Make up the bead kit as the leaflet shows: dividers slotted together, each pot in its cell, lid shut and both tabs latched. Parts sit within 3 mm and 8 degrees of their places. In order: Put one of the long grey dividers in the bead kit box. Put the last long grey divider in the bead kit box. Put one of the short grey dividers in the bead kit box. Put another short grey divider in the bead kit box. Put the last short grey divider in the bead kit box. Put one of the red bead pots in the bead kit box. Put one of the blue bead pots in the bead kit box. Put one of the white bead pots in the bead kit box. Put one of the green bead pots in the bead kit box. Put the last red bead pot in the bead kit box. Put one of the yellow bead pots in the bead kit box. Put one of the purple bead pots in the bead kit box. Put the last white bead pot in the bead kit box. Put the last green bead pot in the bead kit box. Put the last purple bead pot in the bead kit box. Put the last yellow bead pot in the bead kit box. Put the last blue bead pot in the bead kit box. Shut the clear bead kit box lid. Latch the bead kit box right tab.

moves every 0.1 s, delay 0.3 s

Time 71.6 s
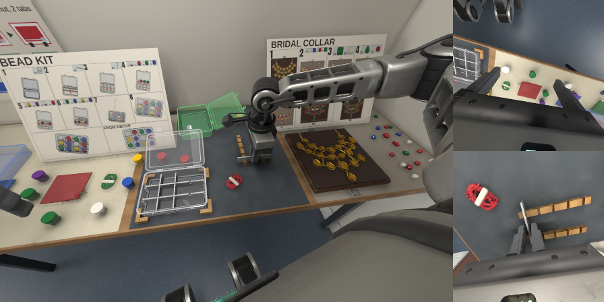C548 R523602335500600500486500599002e590527319 L405565275500600500402500480110e376511209 E477549

hold
R500489500
R500478500500499500500
R498475499500495500500
R495477497500489500500
R489482494500485500500
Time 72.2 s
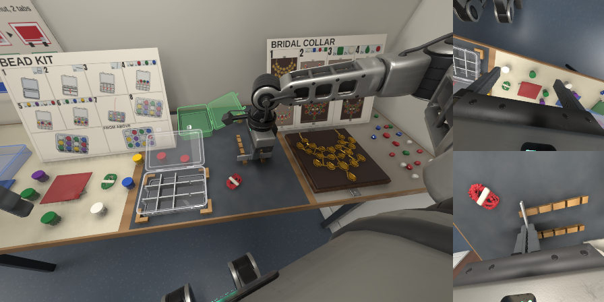C548 R523597335500600500486500599002e591526318 L405566275500600500402500480110e376511209 E477549

R485488491500483500500
R482494490500482500500
R481498489500481500500
R480500488500481500500
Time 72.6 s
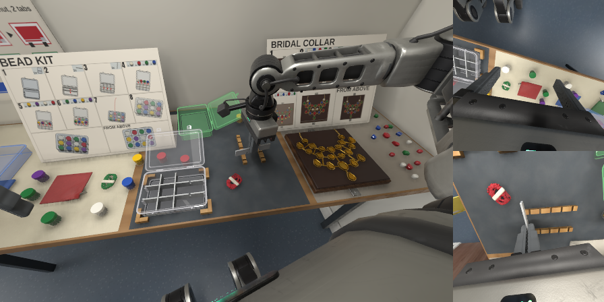C548 R518589332500600500466500594002e588523319 L405566275500600500402500480110e376511209 E477549

R479500488500482500500e480496509
R479500488500482500500e478495509
R480500488500482500500
R480501488500482501500
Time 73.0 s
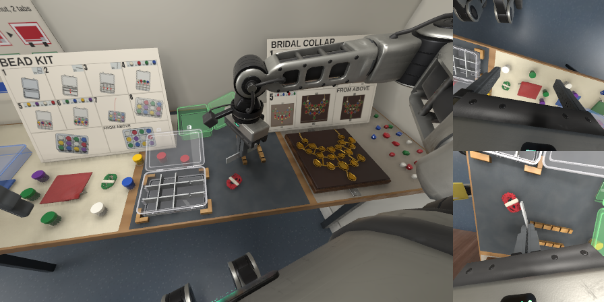C548 R511589328500600500443500582002e583523322 L405566275500600500402500480110e376511209 E477549

R480500488500481501500
R480500488500481500500
R480500488500482500500
R480500488500482500500
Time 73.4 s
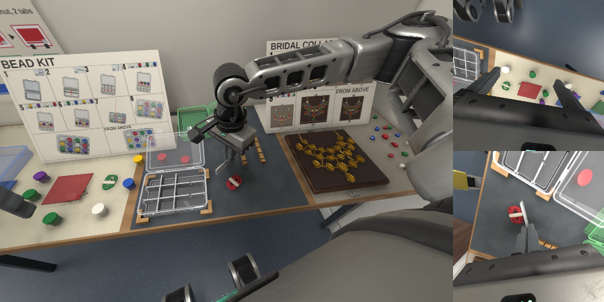C548 R502590322500600501422499563002e574523326 L405567275500600500402500480110e375512209 E477549

R480500488500482500500
R479500488500482500500
R479500488500482500500
R480500488500481500500
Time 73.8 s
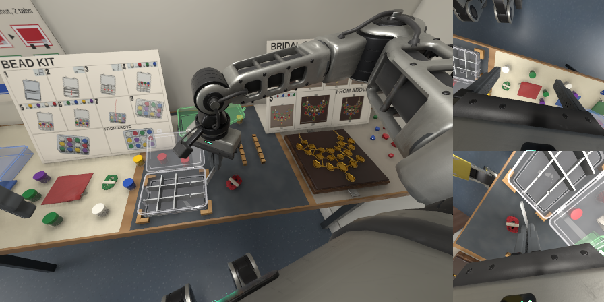C548 R492590316500600501407500535002e562523329 L405567275500600500402500480110e375512209 E477549

R480500488500481500500
R480501489500482501500e477498499
R482504489500484501500
R487507492500488500500
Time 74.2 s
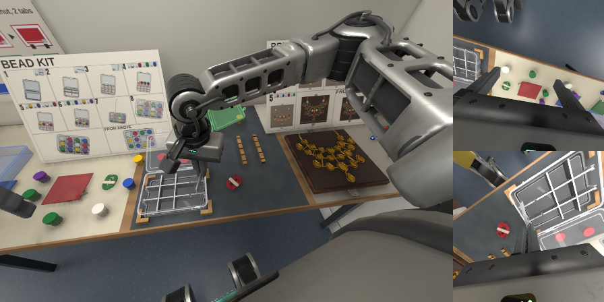C548 R484590312500600501401500511002e554523330 L405567275500600500402500480110e375512209 E477549

R491510495500492500500
R496508497500496500500
hold
R500500500
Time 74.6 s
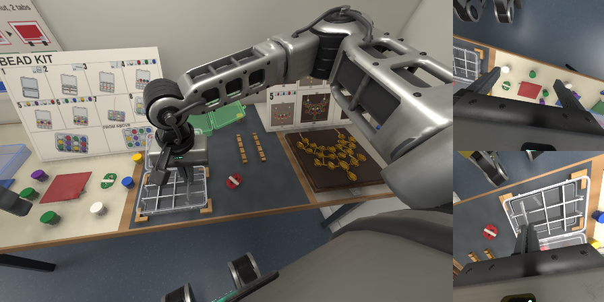C548 R477591308500600501401500489002e545522329 L405565275500600500402500480110e376511209 E477549

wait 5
R501501500
R501503500499500499500
R500505500
R500506500
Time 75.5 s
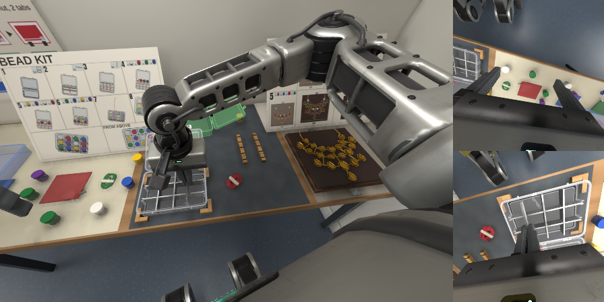C548 R476592307500600501401500487002e543523329 L405565275500600500402500480110e376511209 E477549

R500506500
R500505500
R500505500
R500505500
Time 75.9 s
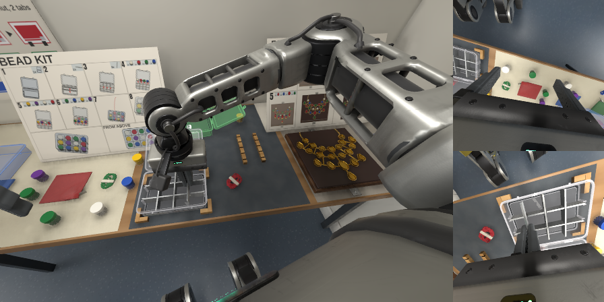C548 R476594307501600500401501487002e543524329 L405565275500600500402500480110e376511209 E477549

R500505500
R500506500
R500506500
R500505500
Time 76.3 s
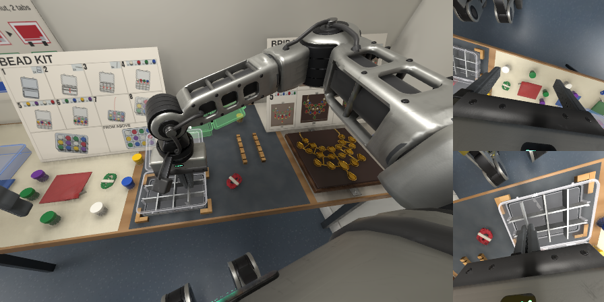C548 R476596307500600500401500487002e543525329 L405565275500600500402500480110e376511209 E477549

R500505500
R500506500
R500506500
R500505500
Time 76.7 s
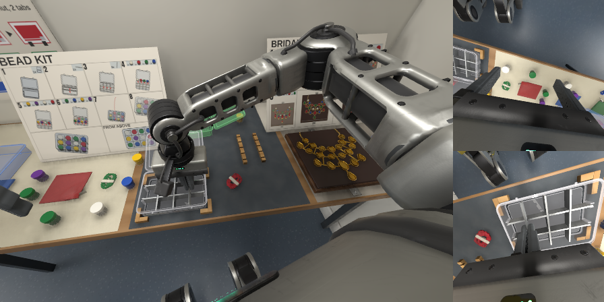C548 R476599307500600500401500487002e543527329 L405565275500600500402500480110e376511209 E477549

R500505500
R500504500
R500500500
hold
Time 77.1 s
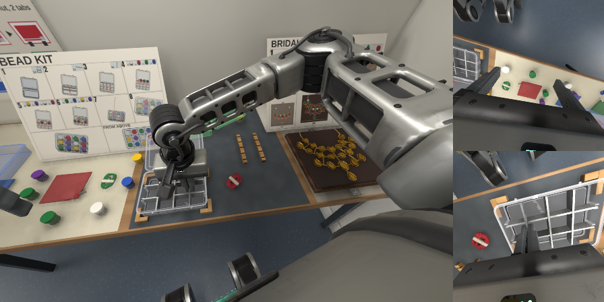C548 R476601307501600500401500487002e542528329 L405565275500600500402500480110e376511209 E477549

hold
hold
hold
hold
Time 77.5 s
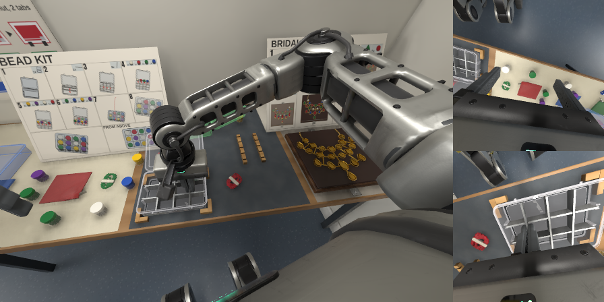C548 R476602307500600500401500487002e542528329 L405565275500600500402500480110e376511209 E477549

R500500500500500500514
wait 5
R500486500 L509504502500494500500
R502472500500499500500 L518507505500487500460
R514473505500496500500 L523509507500483500460
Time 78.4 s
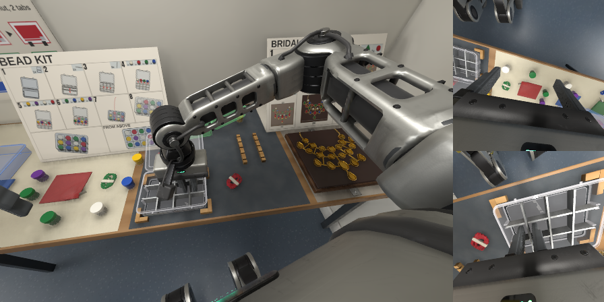C548 R476602307500600500401500487016e542528329 L405565275500600500402500480110e376511209 E477549

R527480511500494500500 L525510507500481500460
R537482515500492500500 L526510508500481500460
R542480516500490500500 L526510508500481500466
R544478517500490500500 L526510507500481500500e506490524
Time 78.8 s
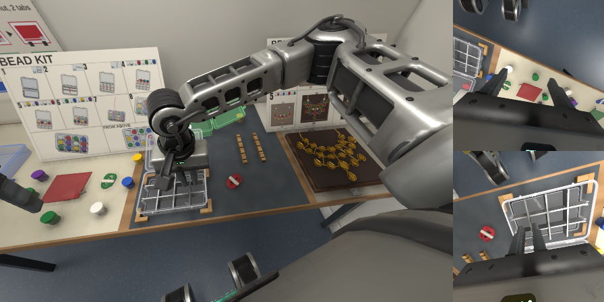C548 R481592309500600500401500483016e550522330 L413568277500600500408500460059e376509217 E477549

R544478517500490499500 L526510507500481499500e508490525
R544479517500490499500 L526510508501481499500
R544479517500490500500 L525511507501481500500
R544478517500490500500 L526510507500481500500
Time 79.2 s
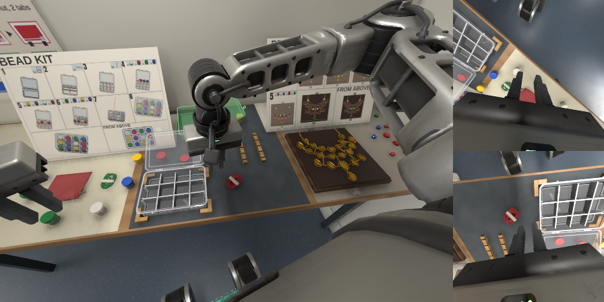C548 R499583316500600500405500469016e572518326 L425573280500600500423499436025e379505228 E477549

R543478517499489499500 L526510507500481500500
R542479517499490499500e534498476 L525510508500480500500
R539481516500491499500 L525510508500480499500
R530486512500493499500 L526510508501481499500
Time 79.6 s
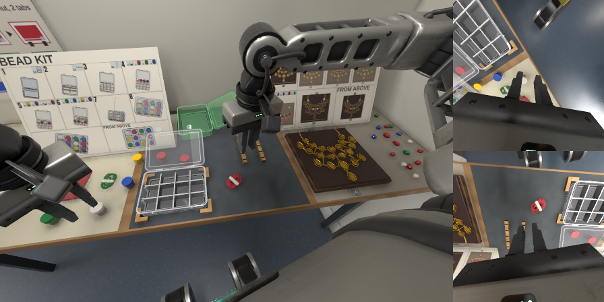C548 R518573323499600500411499455016e593518316 L436577284500600500445500416025e384503240 E477549

R519491508500495499500 L526510508501481500500e519496527
R509495504 L526510507500481500500e520496526
L525510507500481500500
R500500500 L525510507500481500500
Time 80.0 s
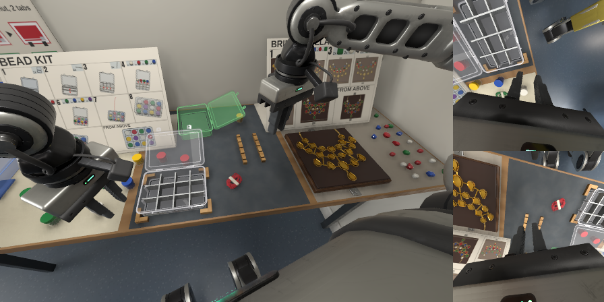C548 R533566329500600499417500444016e602518308 L447582287500600500472500404025e391502253 E477549

L524509507500482500500
L519507506501486499500
L513505504501490499500
L507503501500495500500
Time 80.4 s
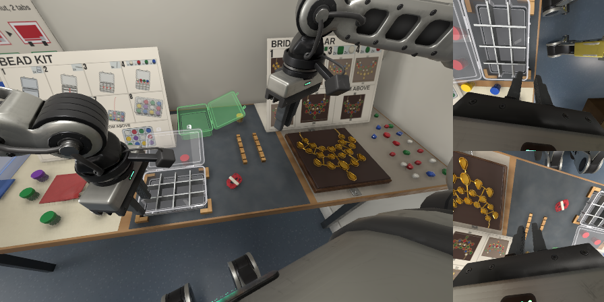C548 R535565330500600500418500443016e603518308 L457586290499600500497500400025e398502261 E477549

hold
hold
hold
hold
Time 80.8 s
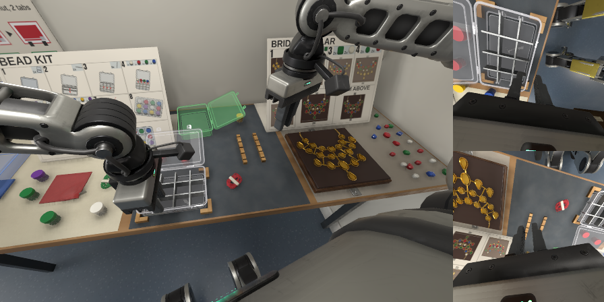C548 R535565330500600500418500443016e603518308 L464588291500600500513500401025e403503266 E477549

L498509500
L497518500
L498524501
L499525500e503512507
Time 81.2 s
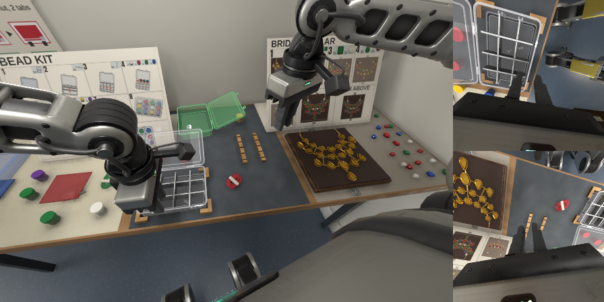C548 R535565330500600500418500443016e603518308 L463590291500600500513500401025e403504266 E477549

L500519500e502507505
L500510500
hold
hold
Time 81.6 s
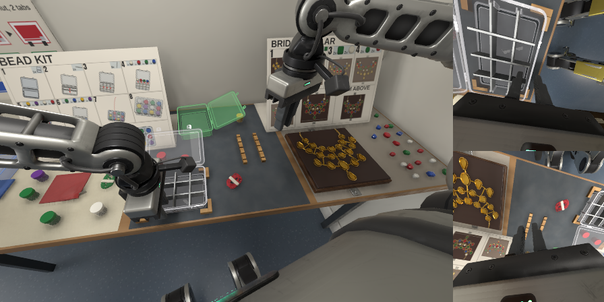C548 R535565330500600500418500443016e603518308 L463599291500600500513500401025e404508269 E477549

L500500500500500500476
hold
hold
hold
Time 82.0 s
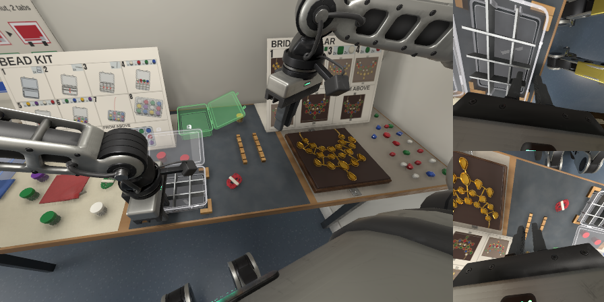C548 R535565330500600500418500443016e603518308 L463601292500600500513500401024e405509269 E477549

L500499500
L500494500
L500487500
L499477500
L495470500500499500500
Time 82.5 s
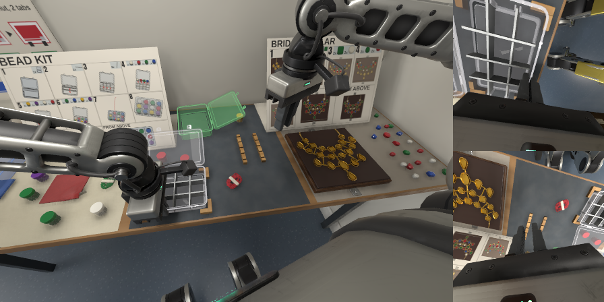C548 R535565330500600500418500443016e603518308 L463600291500600500513500401002e404509269 E477549

L483478498500496500500
L471492496500493500500
L465499495500491500500
L464500495500491500500e477499472
